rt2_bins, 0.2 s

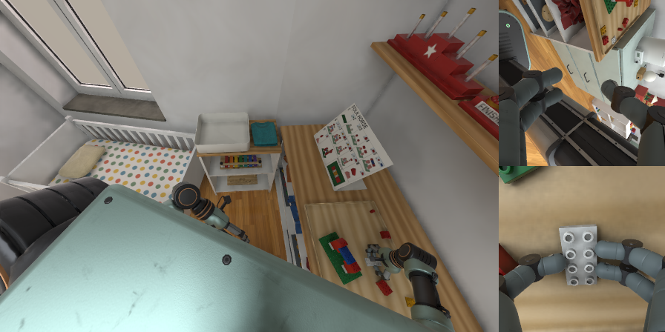R 369 -466 6, 0 0 -100, 92 40 0, 26, tips 0 -23 129, 12 20 130, -12 20 130. L 192 93 272, -10 -72 -68, -3 -68 73, 39, tips 0 29 146, 12 -28 147, -12 -28 147. Base. Camera 115 27 868, 50 21 -84, 39 -92 0

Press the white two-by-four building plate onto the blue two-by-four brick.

0 128 128 128 128 128 128 232 128 128 128 128 128 128 128 128 128 128 128 128 128 128 128 176 128 128 128 128 128 128 128 128 128 128 128 128
